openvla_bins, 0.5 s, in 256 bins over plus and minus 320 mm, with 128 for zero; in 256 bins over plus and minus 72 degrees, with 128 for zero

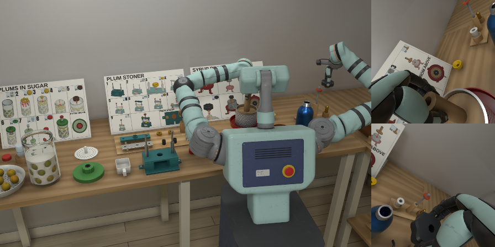R 663 -194 1816, 0 88 48, 25 -46 85, 46, tips 13 9 105, 18 68 105, 3 68 106. L 304 -133 1897, 0 88 48, -35 45 -82, 22, tips 12 -21 104, 17 -57 106, 3 -56 105. Base. Camera 1011, 0 -88 -48

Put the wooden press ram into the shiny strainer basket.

128 128 128 128 128 128 99 128 128 128 128 128 128 128 128 128 128 147 138 128 128 128 23 127 132 130 128 125 129 128 127 128 128 128 128
